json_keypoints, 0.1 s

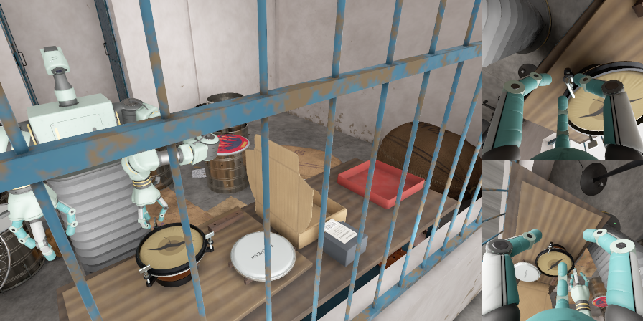R 611 -163 366, 0 0 -100, -99 11 0, 74, tips 0 -45 146, 39 22 147, -39 22 147. L 397 114 153, 0 0 -100, 32 95 0, 41, tips 0 29 147, 25 -14 146, -25 -14 147. Base. Camera 1303 -79 822, -74 49 -46, 57 82 -6
{"right": {"points": [611.0, -162.4, 485.8, 657.9, -168.0, 365.9, 564.8, -157.9, 365.7], "thumb": [0.0, -44.9, 146.4], "index": [38.8, 22.3, 146.7], "middle": [-38.8, 22.3, 146.7]}, "left": {"points": [397.0, 113.1, 273.5, 406.9, 142.7, 153.6, 387.6, 84.5, 153.3], "thumb": [0.0, 28.7, 146.9], "index": [24.7, -14.3, 146.4], "middle": [-25.0, -14.2, 146.6]}, "base": [0.0, 0.0, 0.000]}

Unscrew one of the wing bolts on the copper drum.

{"right": {"points": [610.9, -162.7, 485.9, 657.9, -168.2, 366.0, 564.4, -158.1, 365.8], "thumb": [0.0, -44.6, 146.4], "index": [38.8, 22.9, 146.7], "middle": [-38.8, 22.9, 146.7]}, "left": {"points": [389.2, 106.9, 277.2, 399.6, 136.4, 157.3, 379.2, 78.4, 157.1], "thumb": [0.0, 29.4, 146.1], "index": [25.1, -14.8, 146.4], "middle": [-24.8, -14.1, 146.6]}, "base": [0.1, -0.1, 0.000]}
